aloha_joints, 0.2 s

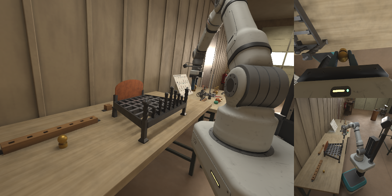R joints 92 35 92 0 53 -57, 34 -576 173, -1 0 -100, -58 -82 0, 31. Torso joints 511. Base. Camera 339 382 329, 2 -97 -26, -100 -4 7
[1.613, 0.606, 1.610, -0.008, 0.927, -0.993, 0.28, 0.511, 0.000, 0.000, 0.000]

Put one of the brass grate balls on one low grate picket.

[1.558, 0.474, 1.722, -0.004, 0.954, -0.941, 0.01, 0.511, 0.000, 0.000, 0.000]
